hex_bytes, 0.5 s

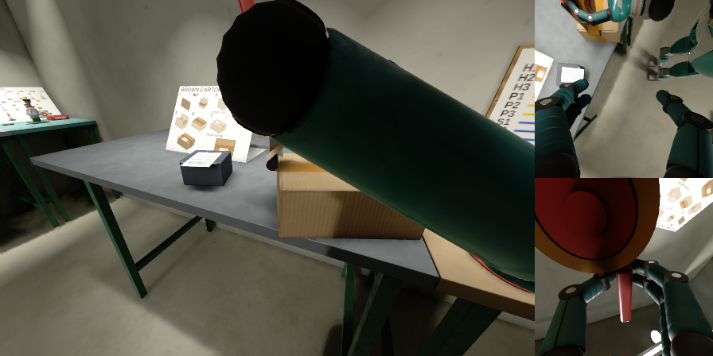R -7 -37 370, -5 -13 99, -95 31 -1, 16, tips 0 -16 144, 12 17 146, -12 16 147. L -243 -154 232, 40 91 4, -2 5 -100, 94, tips 0 55 146, 12 -56 147, -12 -55 147. Base. Head 2 25. Camera 257, 0 43 90, 100 0 0

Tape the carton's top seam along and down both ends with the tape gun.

861C7E81777382921EFE380080080080080080080080080088E7CB8B28008008003D48008437F08007DF7F38007CD7F3800800800800800
